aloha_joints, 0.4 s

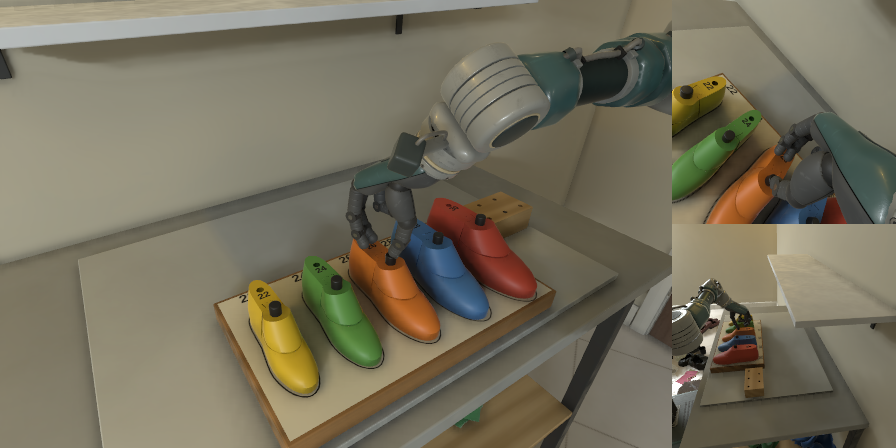R joints 103 55 -93 134 65 -81 77, 447 -102 927, -1 0 -100, 100 7 -1, 25, tips 12 26 124, 23 66 126, 6 66 125, -10 40 66, -22 39 60. Torso joints 569. Base. Camera 168 221 1226, 63 -56 -54, -67 -74 -1
[1.792, 0.960, -1.620, 2.332, 1.138, -1.416, 1.343, 0.26, 0.012, 0.026, 0.124, 0.023, 0.066, 0.126, 0.006, 0.066, 0.125, -0.010, 0.040, 0.066, -0.022, 0.039, 0.060, 0.569, 0.000, 0.000, 0.000]

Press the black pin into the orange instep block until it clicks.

[1.777, 0.966, -1.633, 2.346, 1.103, -1.410, 1.354, 0.47, 0.020, 0.014, 0.125, 0.023, 0.078, 0.125, 0.006, 0.078, 0.125, -0.010, 0.040, 0.066, -0.021, 0.039, 0.060, 0.567, 0.000, 0.000, 0.001]
